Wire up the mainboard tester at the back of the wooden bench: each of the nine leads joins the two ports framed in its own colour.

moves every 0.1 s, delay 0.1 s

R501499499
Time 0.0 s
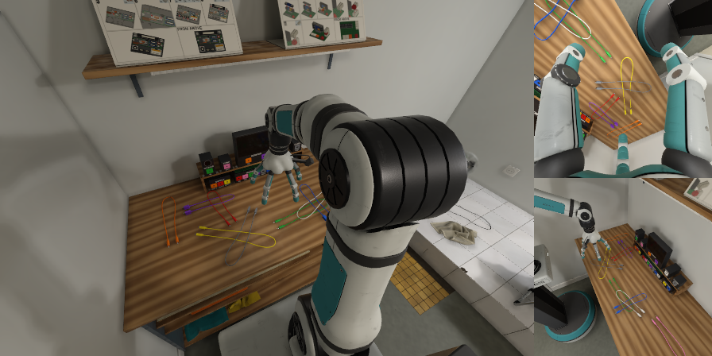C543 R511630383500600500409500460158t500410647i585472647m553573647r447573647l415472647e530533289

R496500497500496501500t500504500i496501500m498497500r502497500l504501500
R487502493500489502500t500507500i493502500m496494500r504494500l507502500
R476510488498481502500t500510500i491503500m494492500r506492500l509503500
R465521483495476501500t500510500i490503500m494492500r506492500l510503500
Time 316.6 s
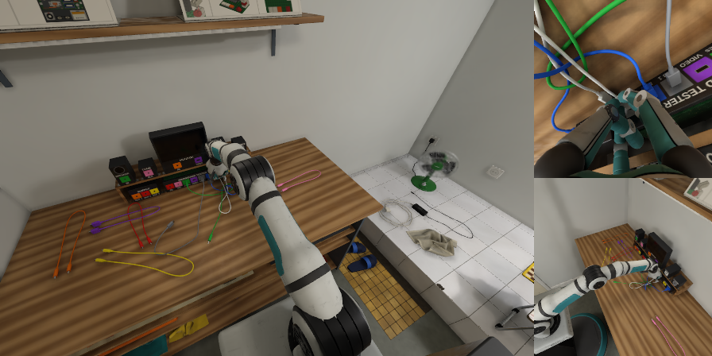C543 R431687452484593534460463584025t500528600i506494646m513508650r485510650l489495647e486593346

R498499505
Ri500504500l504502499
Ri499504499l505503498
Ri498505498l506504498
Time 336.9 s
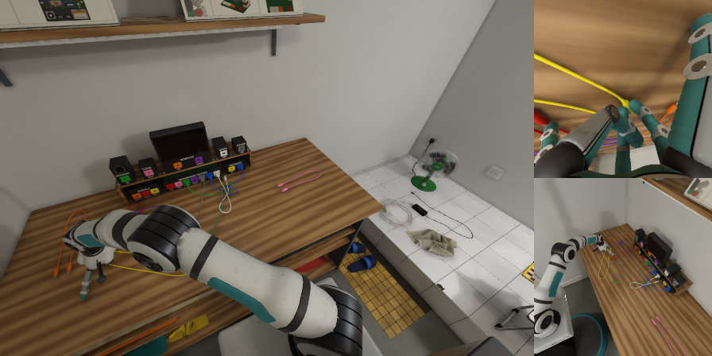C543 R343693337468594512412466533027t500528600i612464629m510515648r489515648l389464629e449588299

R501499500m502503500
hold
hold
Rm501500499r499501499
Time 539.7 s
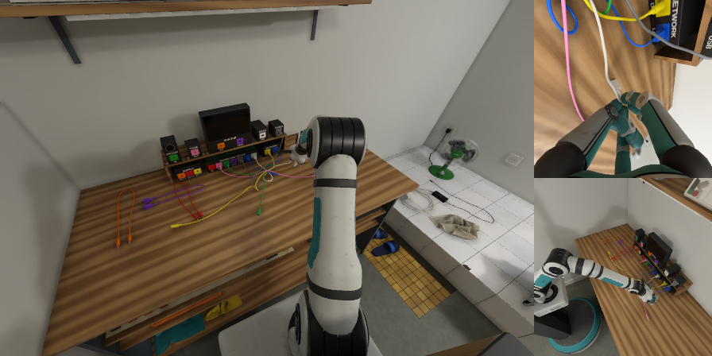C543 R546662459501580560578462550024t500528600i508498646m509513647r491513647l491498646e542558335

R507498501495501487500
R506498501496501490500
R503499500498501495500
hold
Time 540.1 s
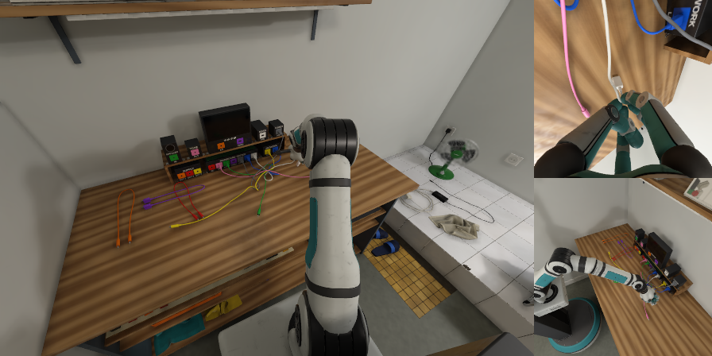C543 R549662460515582555572453552024t500528600i508498646m509513647r491513647l491498646e540560336

hold
hold
hold
hold
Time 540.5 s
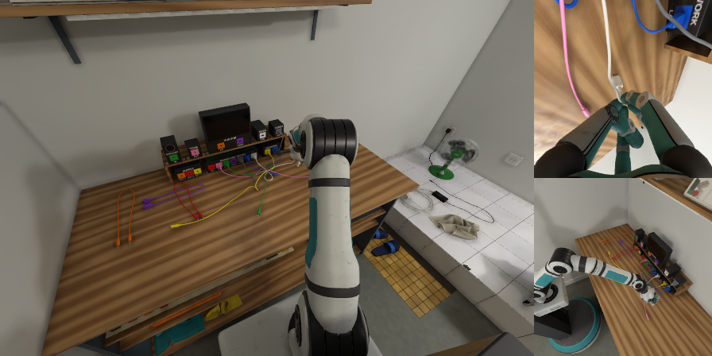C543 R549662460515583554572453551024t500528600i508498646m509513647r491513647l491498646e539560337

hold
hold
hold
hold
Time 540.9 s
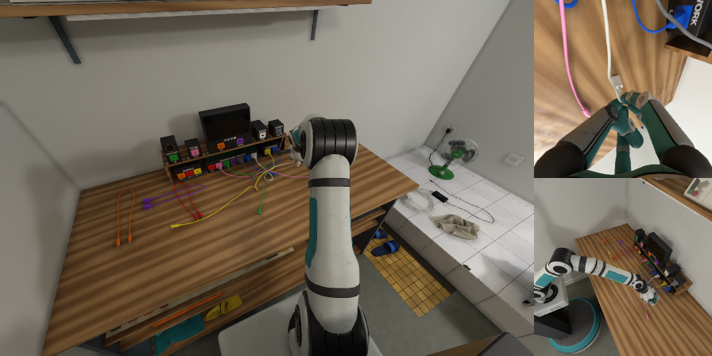C543 R549662460515583554572453551024t500528600i508498646m509513647r491513647l491498646e540560337

R499502500499501499500
R496506501498503499500
R491508501497506500500
R487507500496507500500
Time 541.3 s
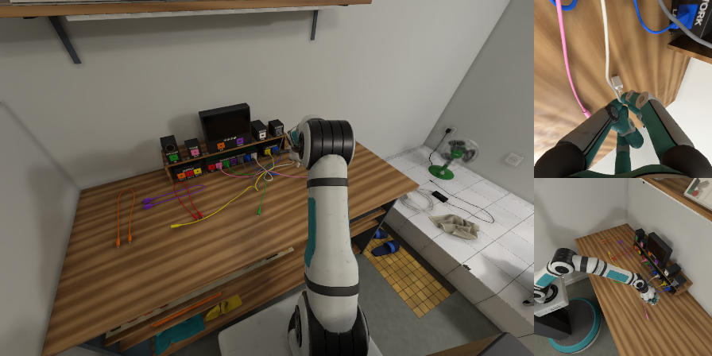C543 R548663460517583553572453551024t500528600i508498646m509513647r491513647l491498646e539561338

R483508499495507500500
R481510498495508500500
R481512498496508500500
R482513497496507500500
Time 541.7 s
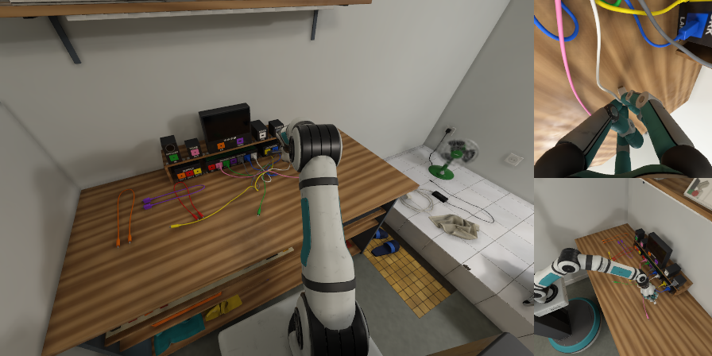C543 R541668460523587544578457545024t500528600i508498646m509513647r491513647l491498646e534566342

R485514496496507500500
R487515497496507500500
R490515497496506500500
R494512497497505500500
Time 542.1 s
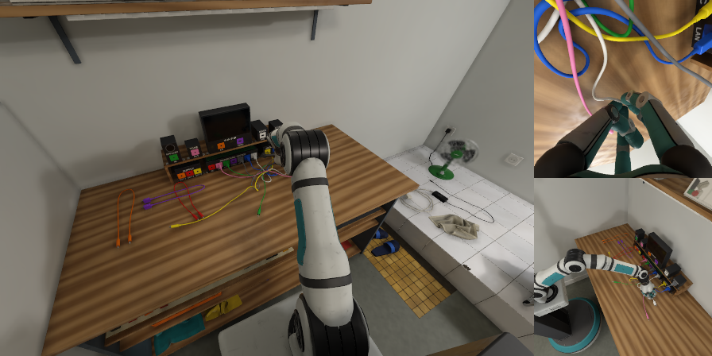C543 R535675459527589536583459539024t500528600i508498646m509513647r491513647l491498646e530571345

R497506498
hold
hold
hold
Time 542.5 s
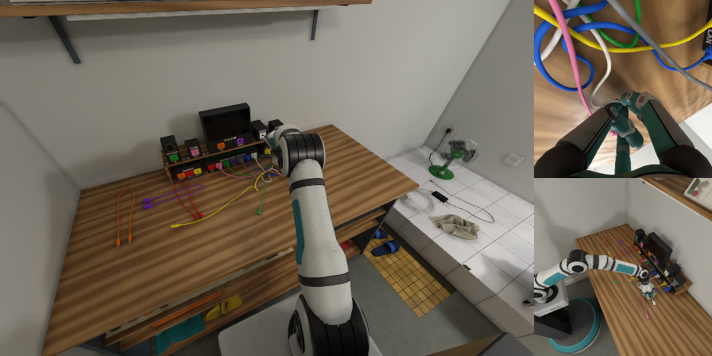C543 R533678458529590533584460537024t500528600i508498646m509513647r491513647l491498646e529574347

hold
hold
hold
hold
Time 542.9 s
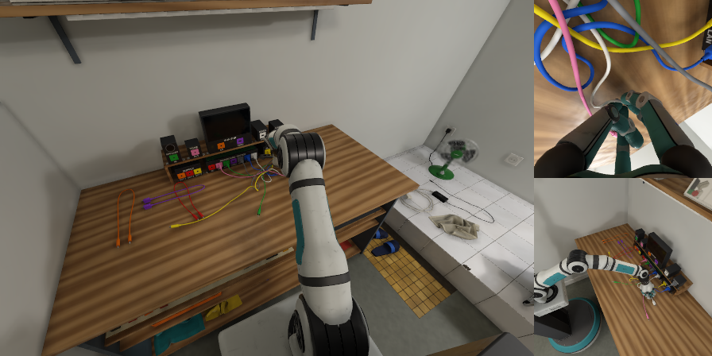C543 R533678458529590533584460537024t500528600i508498646m509513647r491513647l491498646e529574347

hold
hold
R500500499
Ri500500499m502502500r498502500l502500499
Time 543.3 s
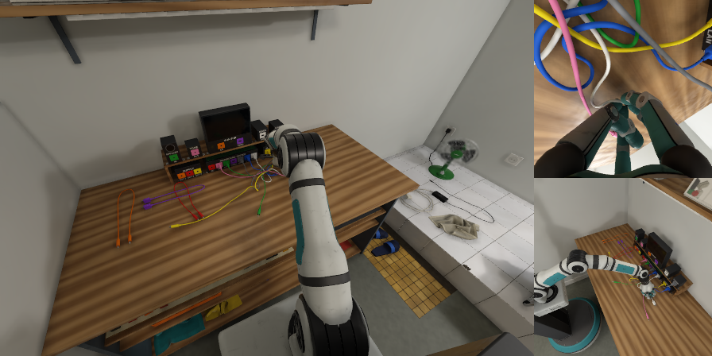C543 R533678458529590533584460537024t500528600i508498646m509513647r491513647l491498646e529574347

Ri511496501m505507500r495507500l489496501
hold
Ri510496501m504505500
Ri505498500l495498500
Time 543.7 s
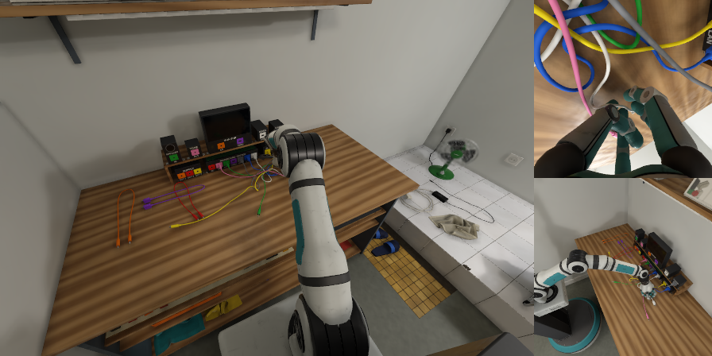C543 R533678458529590533584460537033t500528600i516495647m513518647r487518647l483495647e529575347

hold
hold
hold
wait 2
R502492500499499500500
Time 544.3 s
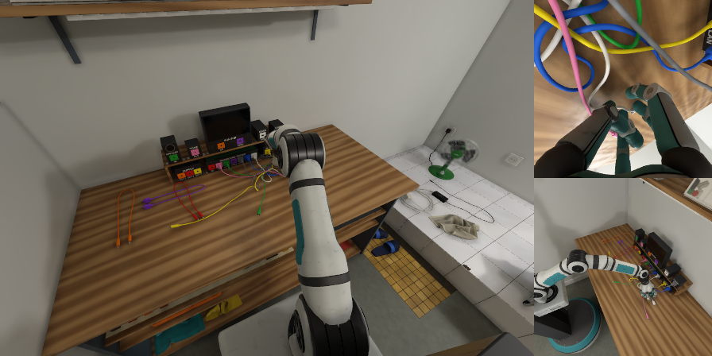C543 R533678458529590533584460537035t500528600i519494646m515520647r486520647l481494646e529575347

R503484502498498499500
R506479503496497499500
R509478503493495499500
R511479505492494498500
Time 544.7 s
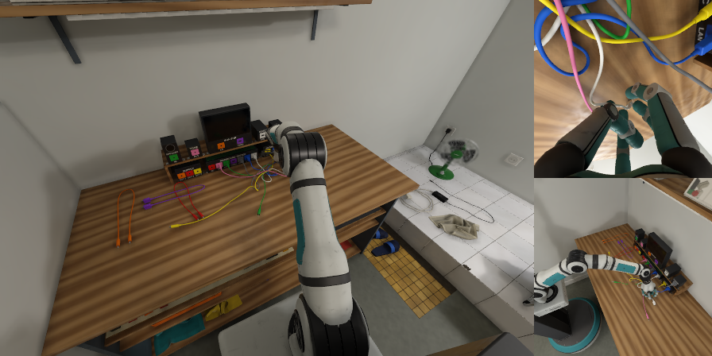C543 R535671459528591530582461542035t500528600i519494646m515520647r486520647l480494647e529574347

R512483506492494498500
R511489506493495498500
R509494505495495498500
R505497502497497499500
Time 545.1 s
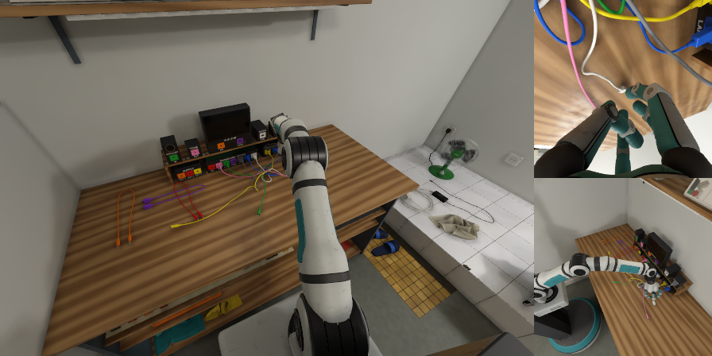C543 R540666462529593522577464553035t500528600i519494646m515520647r486520647l480494647e531578350

R502498500
hold
hold
hold
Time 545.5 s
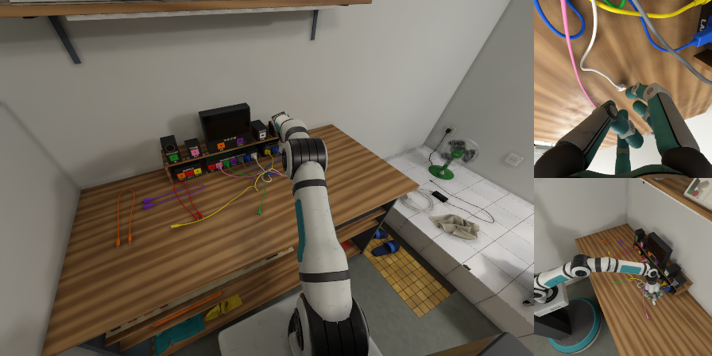C543 R540665462529593521576464555035t500528600i519494646m515520647r486520647l480494647e532580351

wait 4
R500499499
R499499499
R498499498 B500498500
R497499497 B500497500
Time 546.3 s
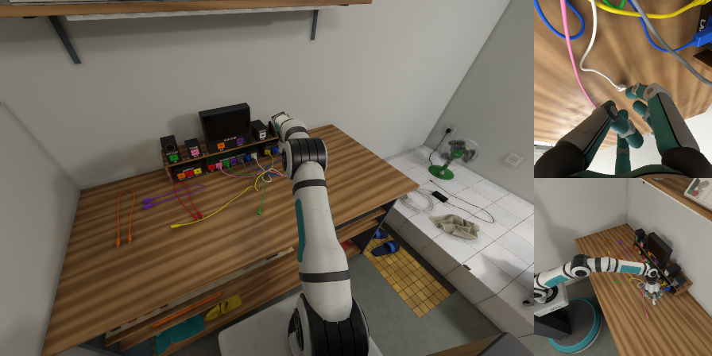C543 R540665462529593521576464555035t500528600i519494646m515520647r486520647l480494647e532580351

R497499497 B500495500
R496499497 B500494500
R494499496 B500493500
R493499495 B500492500
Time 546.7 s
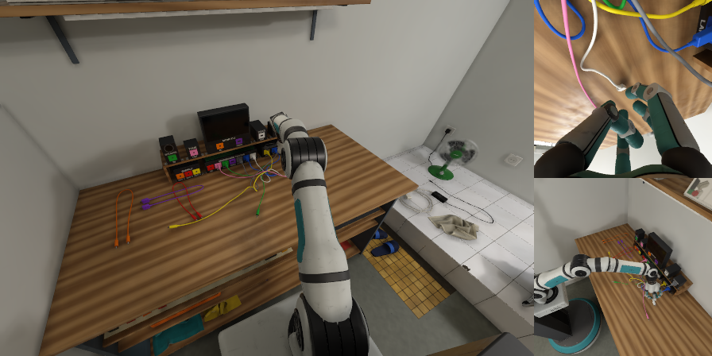C543 R539665461529593521576464555035t500528600i519494646m515520647r486520647l480494647e532579350

R492499495 B501491500
R491499495 B501490500
R490499494 B500489500
R489499493 B500487500
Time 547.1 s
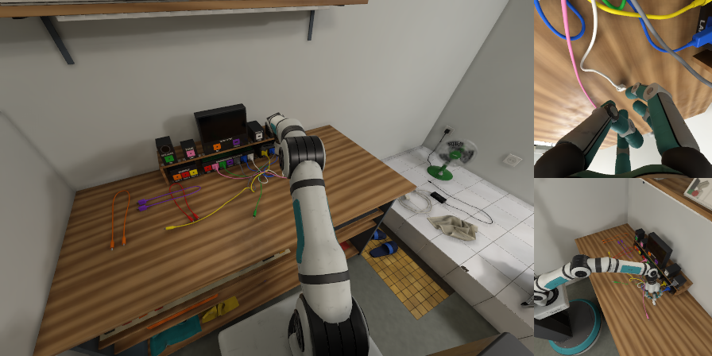C543 R527665462529593521576464554035t500528600i519494646m515520647r486520647l480494647e521577352

R488498493 B500486500
R488500494 B501486500
R488500493 B501486500
R486499492 B500485500
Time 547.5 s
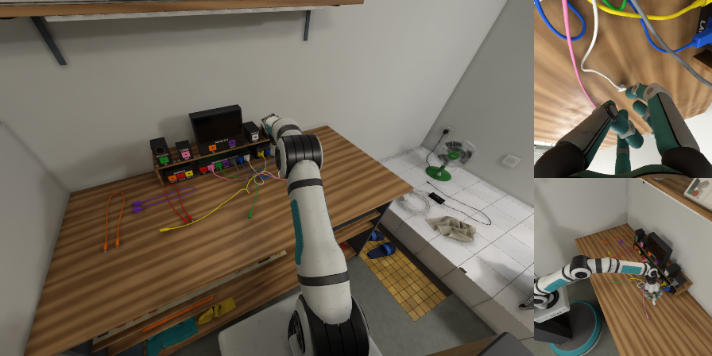C543 R525671456529593521576464554035t500528600i519494646m515520647r486520647l480494647e522581347

R485498492 B500484500
R486498492 B500483500
R486499492 B501483500
R485500492 B501483500
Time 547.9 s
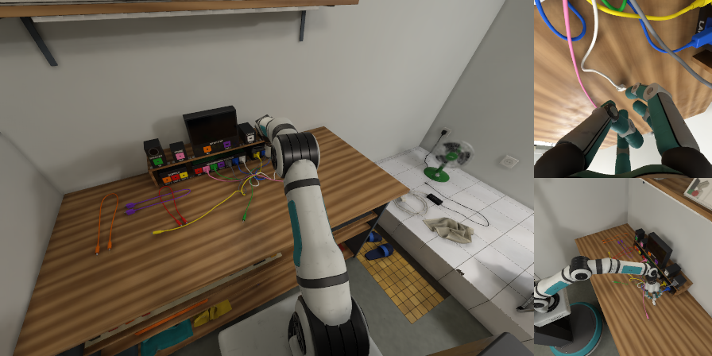C543 R516666455529593521576464554035t500528600i519494646m515520647r486520647l480494647e517575347

R485499492 B501483500
R485499492 B500483500
R485499492 B500483500
R486499492 B500484500
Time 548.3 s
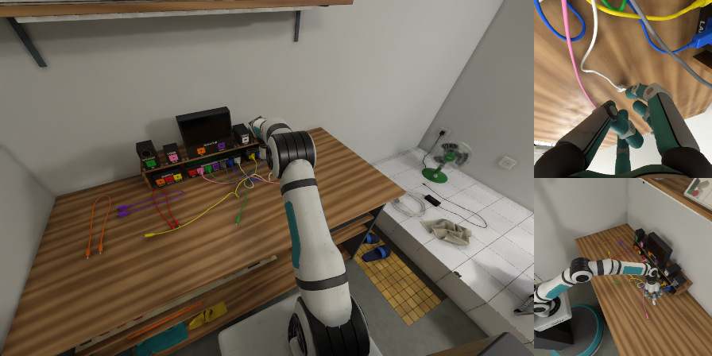C543 R512666451530593520577464553035t500528600i519494646m515520647r486520647l480494647e514572344

R486499492 B501484500
R485499492 B501484500
R486499492 B500484500
R488499493 B500485500
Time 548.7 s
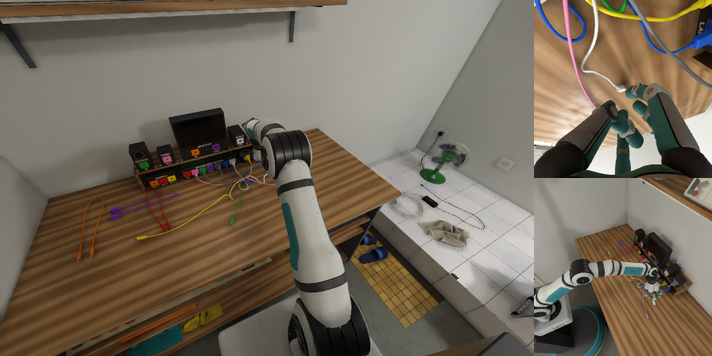C543 R506662454529593521576464554035t500528600i519494646m515520647r486520647l480494647e514567349

R488498493 B500486500
R488499493 B501487500
R489500494 B501487500
R490500494 B500488500
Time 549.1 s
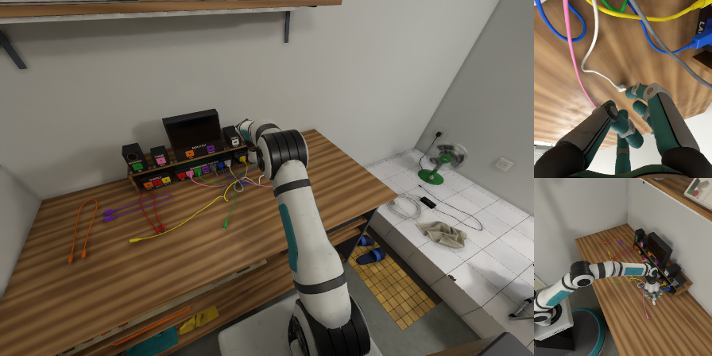C543 R497664447529593521576464554035t500528600i519494646m515520647r486520647l480494647e508569343

R492499495 B500489500
R493498495 B500490500
R493499496 B500492500
R494500496 B500493500
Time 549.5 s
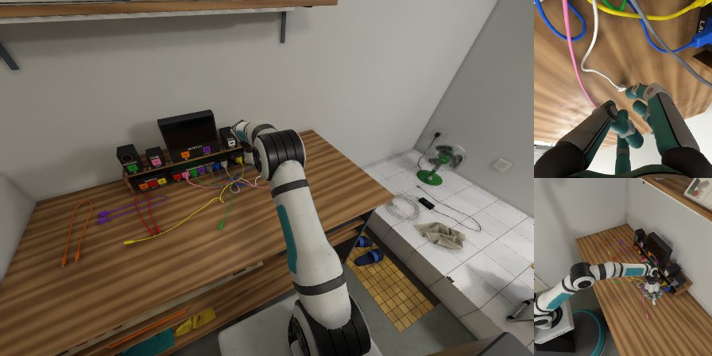C543 R492664445529593521576464554035t500528600i519494646m515520647r486520647l480494647e505568342

R495499496 B500494500
R496499497 B500495500
R498499498 B500497500
R499498499 B501498500
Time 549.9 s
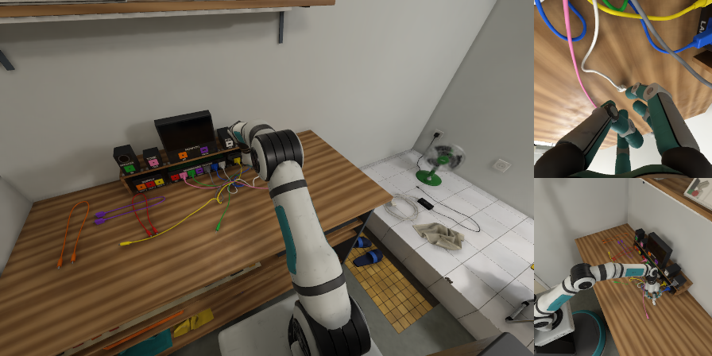C543 R488667442529593521576464554035t500528600i519494646m515520647r486520647l480494647e503570340

hold
R500499499
hold
R501499499
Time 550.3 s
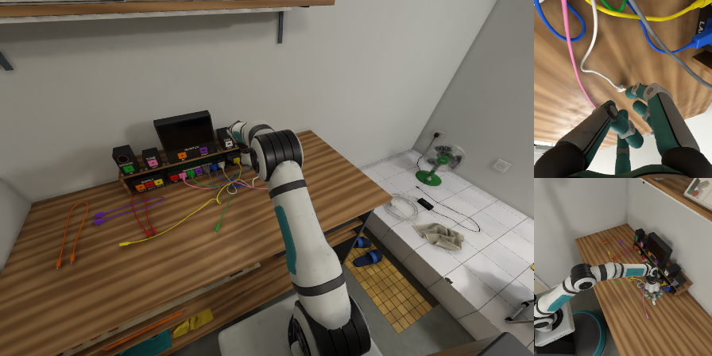C543 R487667442529593521576464554035t500528600i519494646m515520647r486520647l480494647e502570340

hold
hold
hold
Rm503505499r496505499
hold
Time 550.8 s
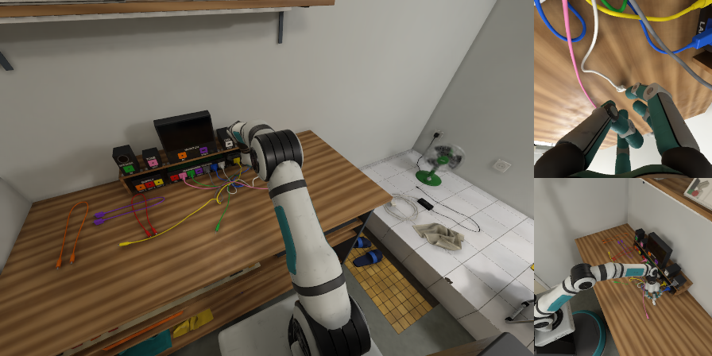C543 R487667442529593521576464554035t500528600i519494646m515520647r486520647l480494647e502570340

Rr497504500
Rm502502500
hold
hold
hold
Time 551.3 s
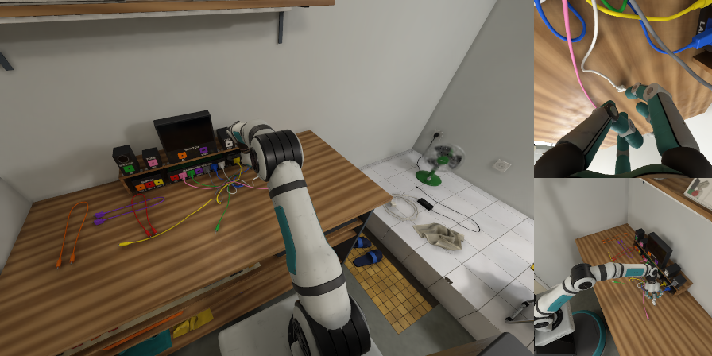C543 R487667442529593521576464554043t500528600i519494646m518524646r482524647l480494647e502570340

hold
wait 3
R504501501496502506500
R508503502493503512500
R511504504492504514500
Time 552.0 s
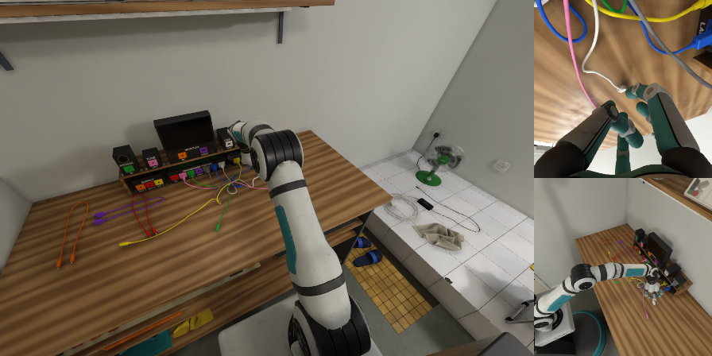C543 R487667442528594520576465554043t500528600i519494646m518524646r482525647l480494647e503571341

R510503503492504514500
R510503503491504514500
R510504503491503514500
R509504503492503514500
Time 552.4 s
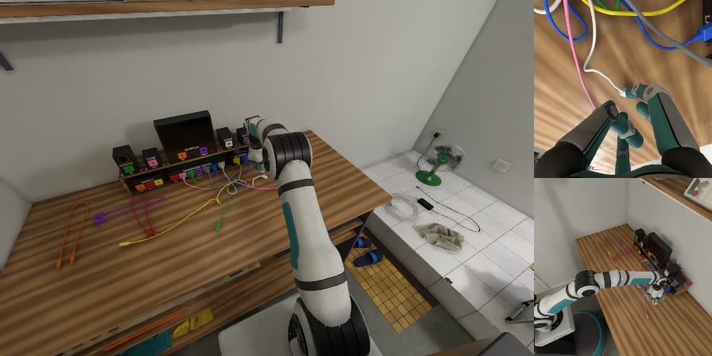C543 R490669443507600505585491552043t500528600i519494646m518524646r482525647l480494647e510575346

R509503503492504514500
R510503503491504514500
R509504503492503513500
R506502501495502509500
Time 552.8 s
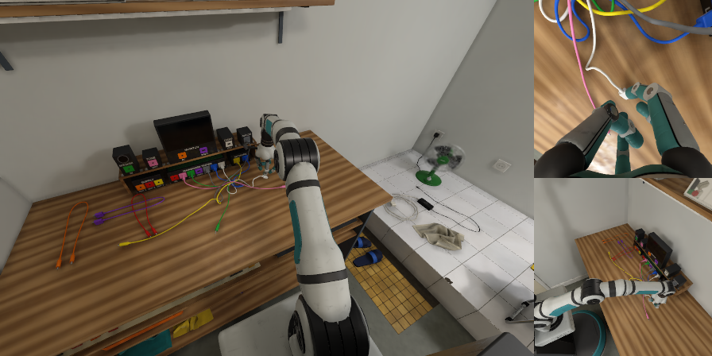C543 R494671445487599493587515547043t500528600i519494646m518524646r482525647l480494647e516583352

hold
hold
hold
hold
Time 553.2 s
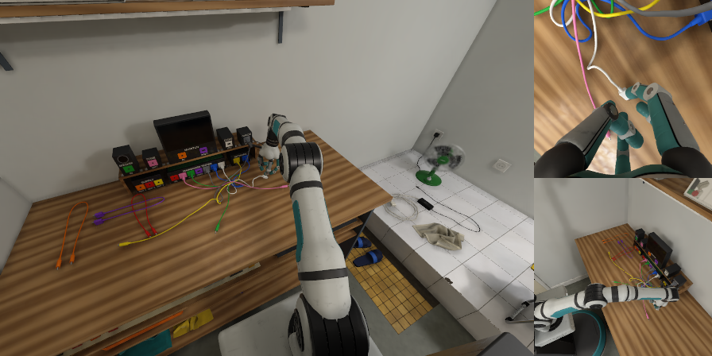C543 R495671445478597489586524545043t500528600i519494646m518524646r482525647l480494647e519586353

hold
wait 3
R497505497501501500500
R493510495501502499500
R492510495
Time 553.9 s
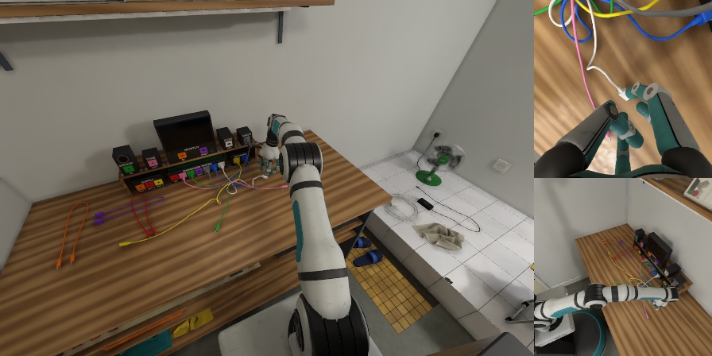C543 R494672445479597489586524544043t500528600i519494646m518524646r482525647l480494647e519586353

R494508496500502500500
R496507496500501500500
R497505497
R498503498
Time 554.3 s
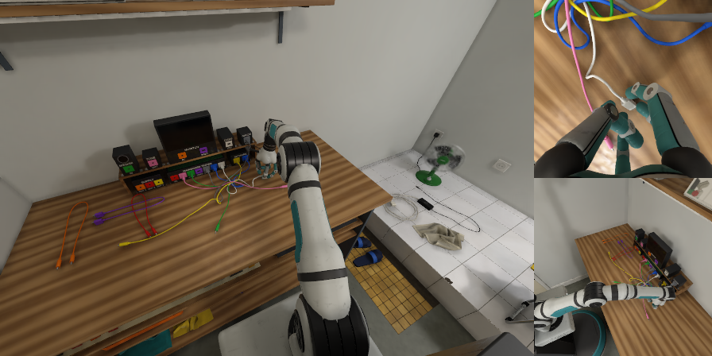C543 R492676443479597490588523542043t500528600i519494646m518524646r482525647l480494647e517585353

R499502498
hold
hold
hold
